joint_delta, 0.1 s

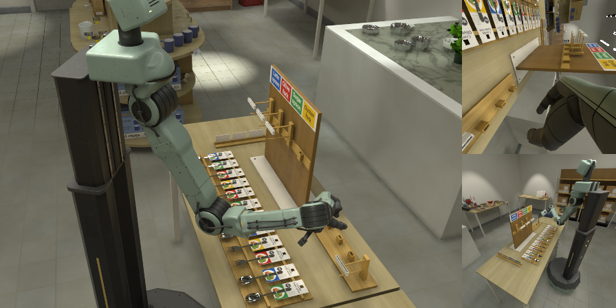R joints 16 24 95 61 -100 -125, 675 41 201, 69 33 -64, -42 91 2, 20, tips 19 29 149, 20 84 150, 8 52 90, -14 48 79. Torso joints 671. Base. Camera 495 -1131 1201, -13 82 -55, 98 17 2

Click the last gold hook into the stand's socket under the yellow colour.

R524541387490509423499t500500500i500500500m500501500r500500500 B500500500
